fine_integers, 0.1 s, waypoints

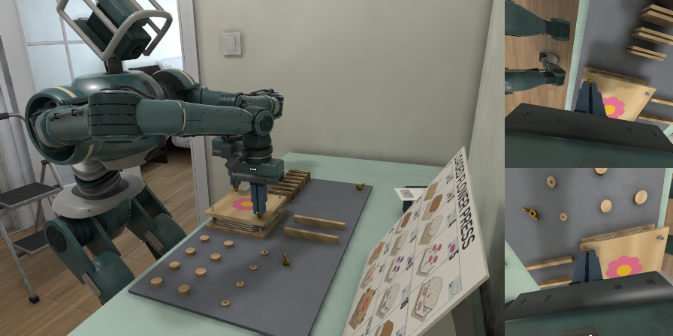R 476 -71 842, 1 0 -100, -100 0 -1, 3. L 346 59 848, 0 0 -100, 100 0 0, 3. Base. Camera 818 -812 1232, -41 85 -33, 91 42 -4
47576,-7091,84227,-22246,22140,-96,294,34572,5852,84810,-22203,-22196,-4,294,0,0,0

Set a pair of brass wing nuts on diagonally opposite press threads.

47574,-7099,83930,-22128,22319,-54,22,34524,5993,84685,-22264,-22285,118,0,43,-2,1
